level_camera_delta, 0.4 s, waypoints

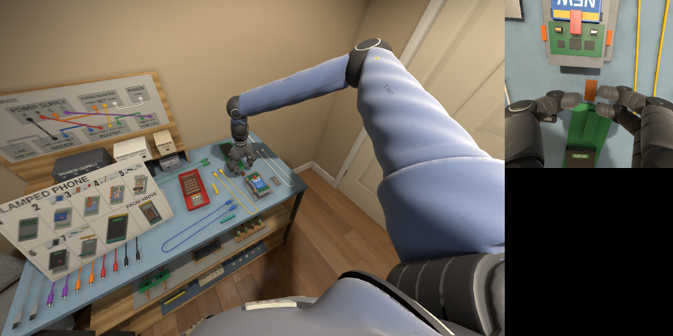R -55 662 641, 0 100 1, -87 1 -50, 24, tips 0 -24 159, 15 23 160, -15 22 160. Base. Head -15 45. Camera 694, 0 71 70, 100 0 0

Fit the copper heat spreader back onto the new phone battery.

R499531500500503499501t500500500i500500500m500500500 B500500500
